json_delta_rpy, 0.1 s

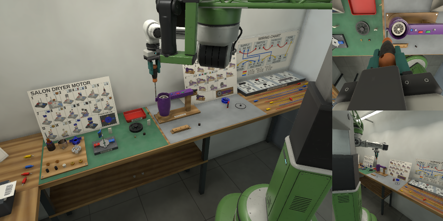R 663 -256 332, 0 0 -100, -65 -76 0, 33. Base. Camera 268 768 793, 26 -79 -55, -96 -29 -3

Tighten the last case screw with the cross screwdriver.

{"arm": {"position": {"x": 0.8, "y": 0.6, "z": 0.0}, "rotation": {"roll": 0.2, "pitch": 0.0, "yaw": -12.5}, "grip": 0.25}}
